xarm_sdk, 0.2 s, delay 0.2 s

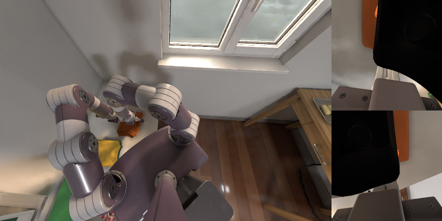R 384 -49 103, 18 -19 -96, 69 -67 27, 7. L 475 47 103, 25 -9 -96, -68 69 -24, 5. Base. Camera -8 -38 891, 35 -27 -90, -61 -79 0
right.set_servo_cartesian([384.3, -48.7, 103.2, 164.6, 0.5, 45.7])
right.set_gripper_position(60)
left.set_servo_cartesian([475.5, 47.0, 103.4, -165.9, 6.6, -133.7])
left.set_gripper_position(43)
base.move(0.0, 0.0, 0.0)

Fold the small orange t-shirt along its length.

right.set_servo_cartesian([377.2, -41.0, 85.9, 153.8, 0.3, 45.6])
right.set_gripper_position(47)
left.set_servo_cartesian([467.8, 53.3, 86.3, -156.3, 11.2, -132.2])
left.set_gripper_position(0)
